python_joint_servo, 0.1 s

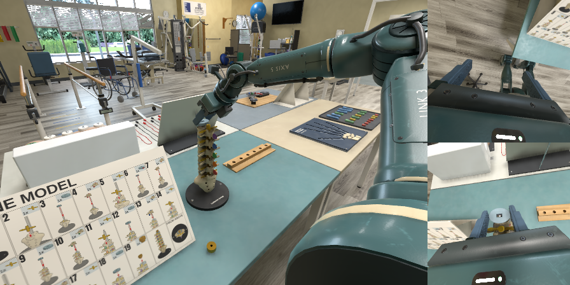R joints -26 127 14 89 -56 33 1, 585 -431 310, 68 9 -73, 13 -99 0, 44. L joints 147 61 -116 108 -57 106 -135, 360 299 380, 0 0 -100, 0 -100 0, 110. Torso joints 326. Base. Head -41 28. Camera 98 -59 543, 67 -58 -46, -65 -76 0
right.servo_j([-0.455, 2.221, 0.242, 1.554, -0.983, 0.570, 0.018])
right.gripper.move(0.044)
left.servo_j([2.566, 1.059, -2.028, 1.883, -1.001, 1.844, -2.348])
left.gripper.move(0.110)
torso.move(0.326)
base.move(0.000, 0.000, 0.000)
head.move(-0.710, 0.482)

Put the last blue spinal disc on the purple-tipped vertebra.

right.servo_j([-0.467, 2.220, 0.235, 1.562, -0.992, 0.542, 0.025])
right.gripper.move(0.032)
left.servo_j([2.565, 1.057, -2.028, 1.881, -1.002, 1.844, -2.349])
head.move(-0.711, 0.483)
